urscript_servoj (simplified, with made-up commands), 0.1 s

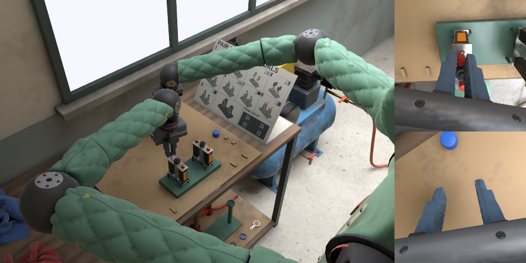R joints 88 34 -105 73 71 -63 69, 1022 -269 100, 36 -13 -92, -36 -93 -1, 39. L joints 92 22 -103 97 -90 77 -125, 767 -50 155, 0 -1 -100, -34 -94 0, 11. Torso joints 638. Camera 86 550 1050, 51 -55 -66, -74 -67 -1
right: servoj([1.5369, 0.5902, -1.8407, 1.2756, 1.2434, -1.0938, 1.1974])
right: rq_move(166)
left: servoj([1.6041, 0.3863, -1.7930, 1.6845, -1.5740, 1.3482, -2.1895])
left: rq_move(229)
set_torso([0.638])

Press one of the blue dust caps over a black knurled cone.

right: servoj([1.5034, 0.5343, -1.8363, 1.1355, 1.2116, -1.0261, 1.1210])
left: servoj([1.6044, 0.3863, -1.7926, 1.6863, -1.5735, 1.3486, -2.1880])
left: rq_move(255)
set_torso([0.636])
